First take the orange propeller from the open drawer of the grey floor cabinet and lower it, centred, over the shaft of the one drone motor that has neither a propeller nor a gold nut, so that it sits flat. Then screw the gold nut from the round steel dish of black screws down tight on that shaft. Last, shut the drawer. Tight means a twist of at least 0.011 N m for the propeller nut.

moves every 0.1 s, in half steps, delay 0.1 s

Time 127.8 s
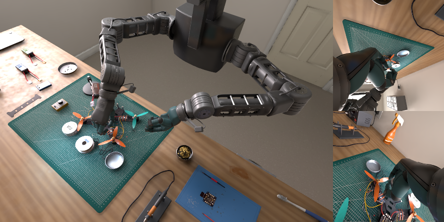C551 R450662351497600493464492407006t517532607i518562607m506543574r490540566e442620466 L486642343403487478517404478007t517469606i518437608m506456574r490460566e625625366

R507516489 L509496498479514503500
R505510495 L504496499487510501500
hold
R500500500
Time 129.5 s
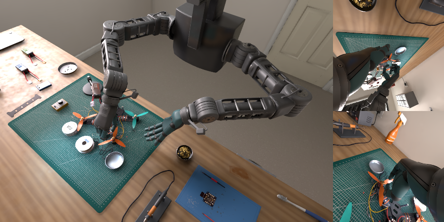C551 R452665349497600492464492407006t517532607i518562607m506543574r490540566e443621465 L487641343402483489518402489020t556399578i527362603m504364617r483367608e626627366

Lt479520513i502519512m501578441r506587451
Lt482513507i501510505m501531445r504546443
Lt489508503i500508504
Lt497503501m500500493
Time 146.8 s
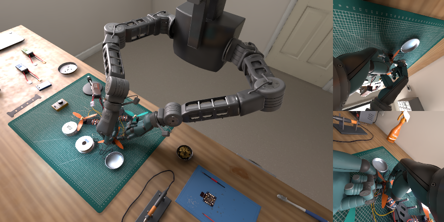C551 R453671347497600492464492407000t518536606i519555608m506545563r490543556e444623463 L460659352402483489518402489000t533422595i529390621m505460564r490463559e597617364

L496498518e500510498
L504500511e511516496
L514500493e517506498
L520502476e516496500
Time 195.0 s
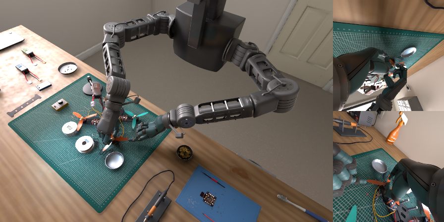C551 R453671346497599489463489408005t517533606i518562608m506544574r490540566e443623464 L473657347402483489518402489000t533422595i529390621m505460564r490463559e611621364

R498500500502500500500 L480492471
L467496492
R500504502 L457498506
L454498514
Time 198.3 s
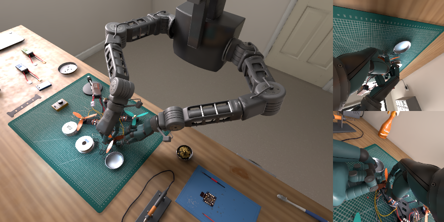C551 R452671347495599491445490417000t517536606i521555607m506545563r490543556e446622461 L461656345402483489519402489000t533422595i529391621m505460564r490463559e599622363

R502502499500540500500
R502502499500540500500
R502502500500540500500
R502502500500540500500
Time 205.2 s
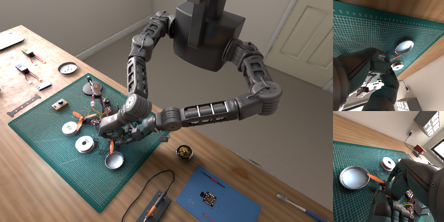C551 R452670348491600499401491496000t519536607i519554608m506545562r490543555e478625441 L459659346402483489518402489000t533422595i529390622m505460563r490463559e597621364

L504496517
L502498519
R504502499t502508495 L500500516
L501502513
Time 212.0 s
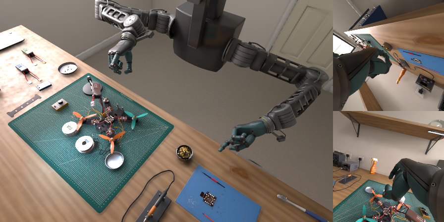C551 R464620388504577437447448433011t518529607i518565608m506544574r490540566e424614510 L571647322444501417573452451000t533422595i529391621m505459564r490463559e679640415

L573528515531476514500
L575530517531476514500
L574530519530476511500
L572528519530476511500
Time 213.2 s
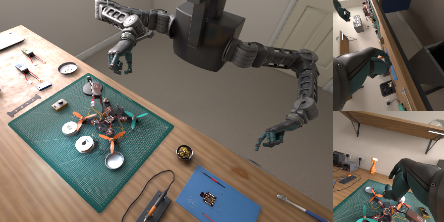C551 R464620388504578437447448433011t518529607i518565608m506544574r490540566e424614510 L618666332483549414598500481000t533422595i529391621m505459564r490463559e684639450

R500500500 L573538523532476512500
L566550535530478511500
L559566548528478511500
L547580558526480510500e490502556
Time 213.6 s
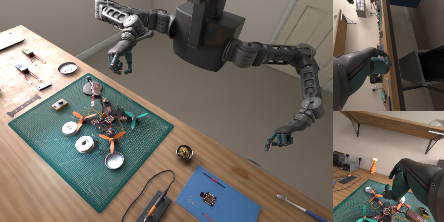C551 R464621388504578437447448433011t518529607i518565608m506544574r490540566e424614510 L632676338492565425599510498000t533422595i529391621m505459564r490463559e683635459

L538584563524480509500e489490547
Re500500500 L531586565522482510500e493446531
L534588564522484508500e497414507
L537588565522484508500e497424497
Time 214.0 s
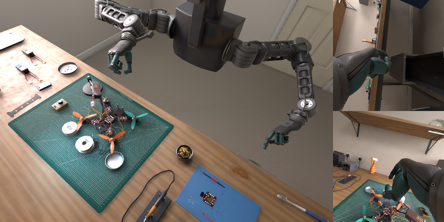C551 R464620388504578437447448433011t518529607i518565608m506544574r490540566e424614510 L640694351496576436598516513000t533422595i529391621m505459564r490463559e682627466

L536586565522484508500e497452497
L533588566522482508500e497478501
L529586564521484508500e499498504
L522560544515488506500e500500500
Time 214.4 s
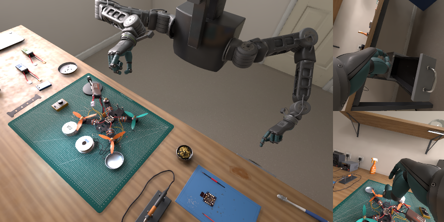C551 R464621388504578437447448433011t518529607i518565608m506544574r490540566e424614510 L647712365498585448594519528000t533422595i529391621m505459564r490463559e681621466

L509526521
hold
hold
hold
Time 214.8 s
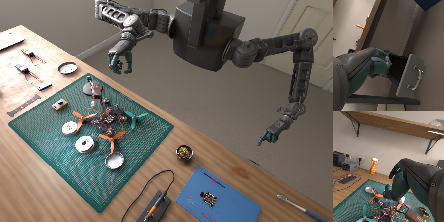C551 R464620388504578437447448433011t518529607i518565608m506544574r490540566e424614510 L649717370499588452593519532000t533422595i529391621m505459564r490463559e681621466

hold
Le501488485
Le502476477
Le502470473
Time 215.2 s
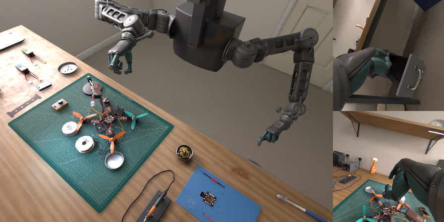C551 R464621388504578437447448433011t518529607i518565608m506544574r490540566e424614510 L649717370498588452593519532000t533422595i529391621m505459564r490463559e681619464

Le502472473
Le500474470
L501500498e500474470
Le499476474
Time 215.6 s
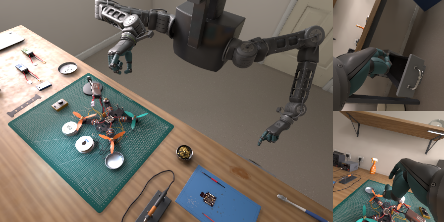C551 R464621388504578437447448433011t518529607i518565608m506544574r490540566e424614510 L649717370498588452593519532000t533422595i529391621m505459564r490463559e682613458

Le498476476
Le498476471
Le497474469
Le496474466
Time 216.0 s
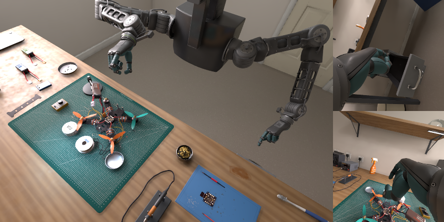C551 R464620388504578437447448433011t518529607i518565608m506544574r490540566e424614510 L649717369498588452593519532000t533422595i529391621m505459564r490463559e681608452

Le495474468
Le494474466
Le494476466
Le493476463
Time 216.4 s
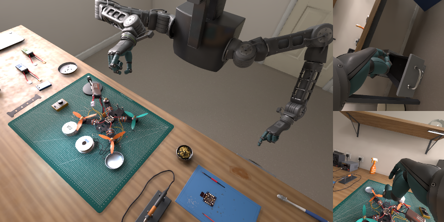C551 R464620388504578437447448433011t518529607i518565608m506544574r490540566e424614510 L649717369498588452593519532000t533422595i529391621m505459564r490463559e680603445

L500500500e491476462
Le488476457
Le486476456
Le485476454
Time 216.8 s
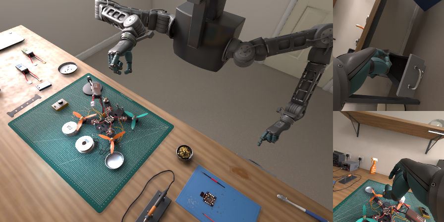C551 R464621388504578437447448433011t518529607i518565608m506544574r490540566e424614510 L649717370498588452593519532000t533422595i529391621m505459564r490463559e678598437

L498500499501502498500e483478453
Le483480453
L499500497e482482452
Le478484449
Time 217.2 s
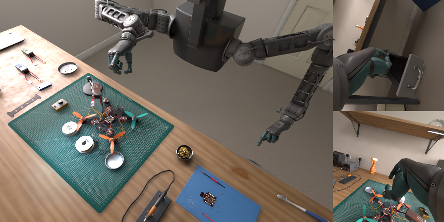C551 R464620388503578437447448433011t518529607i518565608m506544574r490540566e424614510 L649717369499588452593519532000t533422595i529391621m505459564r490463559e674594428

Le477486448
Le475486448
Le474488450
Le474492450
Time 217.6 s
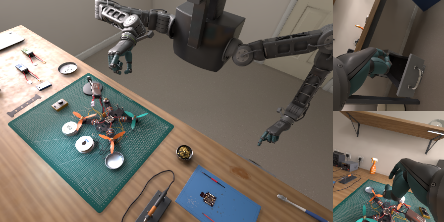C551 R464621388503578437447448433011t518529607i518565608m506544574r490540566e424614510 L649717369499588452593519532000t533422595i529391621m505459564r490463559e669591417

Le472494449
L500514506502498501500e476508444
L506552524507494503500e496542449
L507588537509492504500e517576460
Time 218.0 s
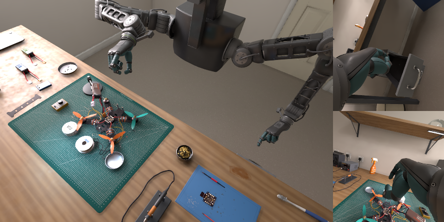C551 R464620388503578437447448433011t518529607i518565608m506544574r490540566e424614510 L650721371499589454592519534000t533422595i529391621m505459564r490463559e665594407

L501610537509492504500
L488614526506494502500
L477614515
L475606510
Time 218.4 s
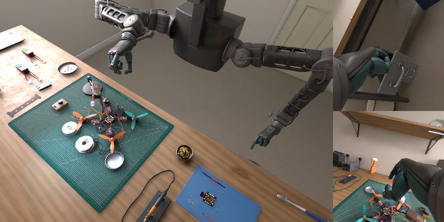C551 R464620388504578437447448433011t518529607i518565608m506544574r490540566e424614510 L648744377499591458590519538000t533422595i529391621m505459564r490463559e670615400

L478590507
L485566505
L493534502
hold
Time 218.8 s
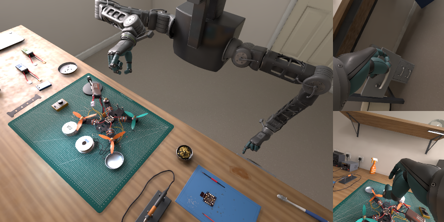C551 R464620388504578437447448433011t518529607i518565608m506544574r490540566e424614510 L645758378499591458590519538000t533422595i529391621m505459564r490463559e670629397

hold
hold
L490498486
L480500473
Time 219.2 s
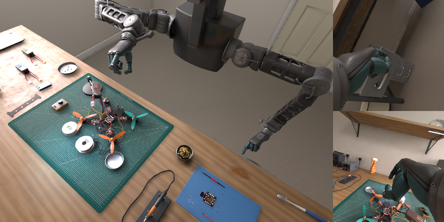C551 R464621388504578437447448433011t518529607i518565608m506544574r490540566e424614510 L644758378499591458590519538000t533422595i529391621m505459564r490463559e670629397

L476500467
L478500473
L481500476499498502500
L478500474499494504500
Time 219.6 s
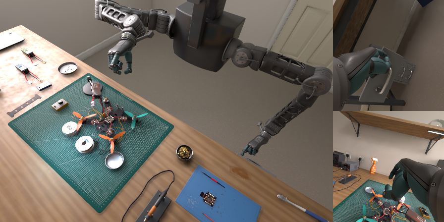C551 R464621388504578437447448433011t518529607i518565608m506544574r490540566e424614510 L640758372499591458590519539000t533422595i529392622m505459564r490463559e670629397

L468502465496490505500
L459502455496488505500
L453502448496488505500i498497499
L450502445496486505500i498496499
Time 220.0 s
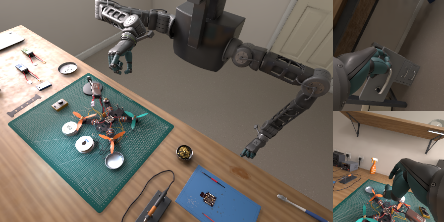C551 R464621388504578437447448433011t518529607i518565608m506544574r490540566e424614510 L633758365499590456587522544000t533422595i530394622m505459564r490463559e669631397

L449504442494484504500
L449504442493484506500i498495499
L449502442493484506500i498494498
L449502442493484506500
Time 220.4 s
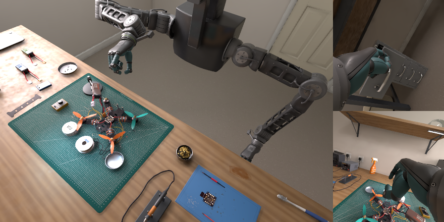C551 R464621388504578437447448433011t518529607i518565608m506544574r490540566e424614510 L625759356500589454582527551000t533422595i529393622m505459564r490463559e668635395

L450502441494484504500
L448500440494486504500i499493497
L448500440494486504500
L448500440493484506500
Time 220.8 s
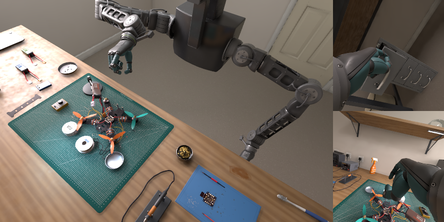C551 R464621388504578437447448433011t518529607i518565608m506544574r490540566e424614510 L614760344503587451575531558000t533422595i529392622m505459564r490463559e665642393

L448502440492484505500i499493497
L447502442492484505500
L447500442492484504500
L449500442494486504500
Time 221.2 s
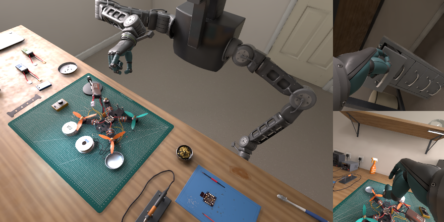C551 R464621388503578437447448433011t518529607i518565608m506544574r490540566e424614510 L604761333505585447568536564000t533422595i528390621m505459564r490463559e661650390

L454500446494488504500
L460500453494488504500i500494498
L468500460495490502500e475524486
L472500466495490502500e475520486
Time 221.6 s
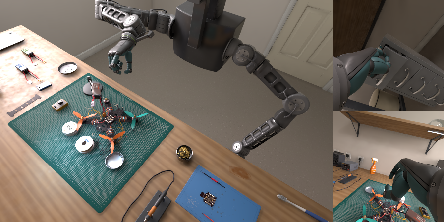C551 R464621388504578437447448433011t518529607i518565608m506544574r490540566e424614510 L596762324508583445562539568000t533422595i528389621m505459564r490463559e656656388

L476500472
L479500477497494501500
L485500484497496501500i501500500
L489502489497496501500i501504502
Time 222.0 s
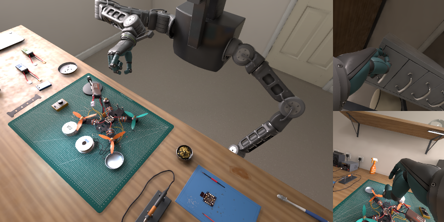C551 R464620388504578437447448433011t518529607i518565608m506544574r490540566e424614510 L592761319509582443559542569000t533422595i528386620m505459564r490463559e653659386

L493502491i501503501
L492500488
hold
Li501498499
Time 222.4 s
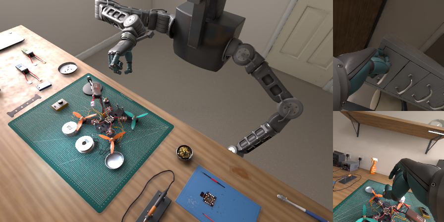C551 R464621388504578437447448433011t518529607i518565608m506544574r490540566e424614510 L591762318509581443558542570000t533422595i529393622m505459564r490463559e652660386

hold
Li501496498
hold
L504498508
L516494525i500496499
L535488549501496503500i500496499
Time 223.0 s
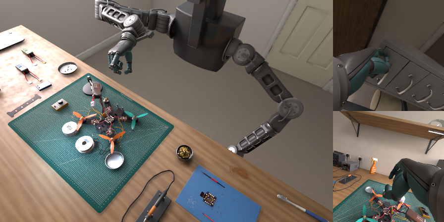C551 R464620388503578437447448433011t518529607i518565608m506544574r490540566e424614510 L592761319509581443558543570000t533422595i529390621m505459564r490463559e653659386

L558478573499492508500i499500500
L565468584498486516500
L560460578495480524500
L549456568495478530500i500501501
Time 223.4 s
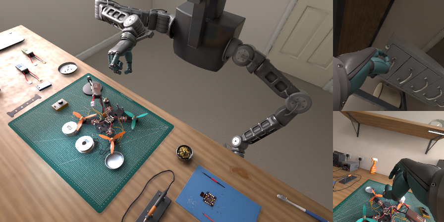C551 R464621388504578437447448433011t518529607i518565608m506544574r490540566e424614510 L604755335506582442546549574000t533422595i528390621m505459564r490463559e661651390

L545454562494476532500
L543456557494476532500
L540460552496476528500
L535466543495480524500
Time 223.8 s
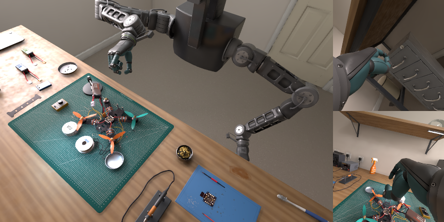C551 R464621388504578437447448433011t518529607i518565608m506544574r490540566e424614510 L612746346498580440522559578000t533422595i528390622m505459564r490463559e665644393

L527474536497484520500
L519482524497490514500
L508492512
L501498503499498502500
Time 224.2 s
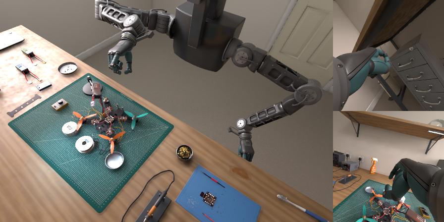C551 R464621388504578437447448433011t518529607i518565608m506544574r490540566e424614510 L616741352495579438509562578000t533422595i528390622m505459564r490463559e667641394

hold
hold
hold
hold
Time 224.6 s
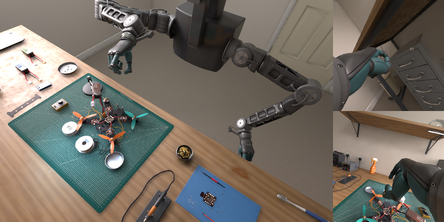C551 R464621388504578437447448433011t518529607i518565608m506544574r490540566e424614510 L616742352495579438509562578000t533422595i528390622m505459564r490463559e666641394

hold
hold
hold
hold
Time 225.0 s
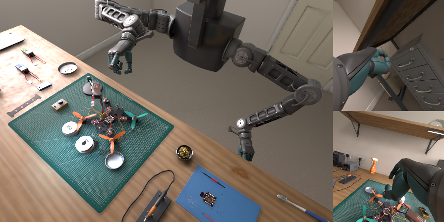C551 R464620388504578437447448433011t518529607i518565608m506544574r490540566e424614510 L616742352495579438509562578000t533422595i528390622m505459564r490463559e666641394

hold
hold
hold
hold
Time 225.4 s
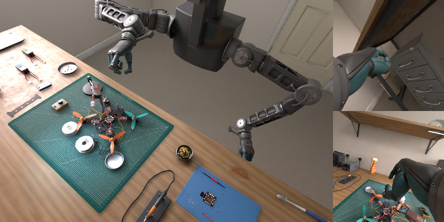C551 R464620388504578437447448433011t518529607i518565608m506544574r490540566e424614510 L616742352495579438509562578000t533422595i528390622m505459564r490463559e666641394

done
